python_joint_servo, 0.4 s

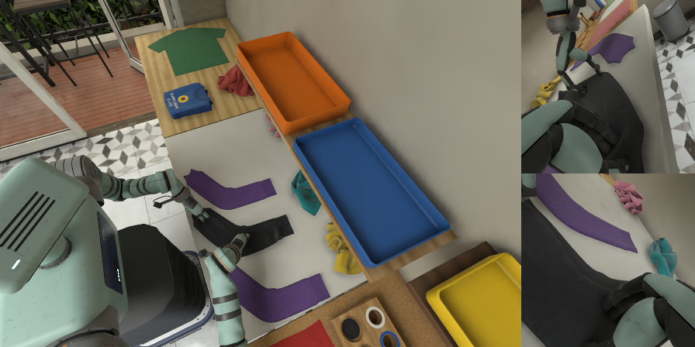R joints 49 42 -56 123 56 -87 71, 429 -49 795, 0 0 -100, 82 58 1, 40, tips 13 13 104, 17 66 105, 3 65 105. L joints 5 22 -16 141 70 -105 18, 330 119 796, 4 -5 -100, -58 81 -6, 19, tips 13 -24 104, 18 -55 105, 3 -55 105. Torso joints 194. Base. Camera 403 -276 1696, 21 46 -86, 91 -40 1
right.servo_j([0.860, 0.735, -0.974, 2.155, 0.969, -1.527, 1.236])
right.gripper.move(0.040)
right.move_thumb(0.013, 0.013, 0.104)
right.move_index(0.017, 0.066, 0.105)
right.move_middle(0.003, 0.065, 0.105)
left.servo_j([0.084, 0.391, -0.274, 2.460, 1.216, -1.839, 0.310])
left.gripper.move(0.019)
left.move_thumb(0.013, -0.024, 0.104)
left.move_index(0.018, -0.055, 0.105)
left.move_middle(0.003, -0.055, 0.105)
torso.move(0.194)
base.move(0.000, 0.000, 0.000)

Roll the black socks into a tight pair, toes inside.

right.servo_j([0.860, 0.734, -0.976, 2.147, 0.973, -1.526, 1.233])
right.gripper.move(0.042)
right.move_index(0.017, 0.067, 0.106)
right.move_middle(0.003, 0.068, 0.106)
left.servo_j([0.073, 0.387, -0.263, 2.452, 1.217, -1.794, 0.254])
left.gripper.move(0.000)
left.move_thumb(0.014, -0.039, 0.100)
left.move_index(0.018, -0.045, 0.102)
left.move_middle(0.003, -0.050, 0.103)
